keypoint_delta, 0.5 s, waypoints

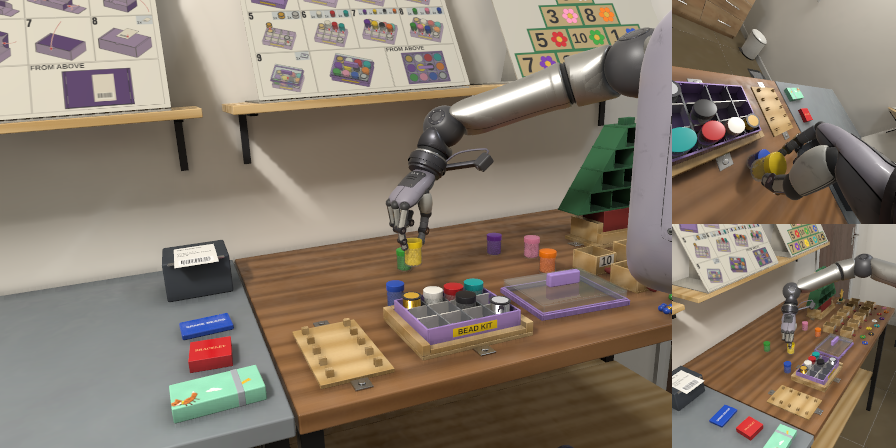R 109 259 825, 0 100 0, -78 0 -62, 15, tips 12 19 105, 12 57 106, 6 37 55, -8 35 48. Base. Camera 367, -2 26 97, 100 7 0

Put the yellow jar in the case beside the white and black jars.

R529507392482500497518500505t500508498i501492498m500500500r500500500 B500500500
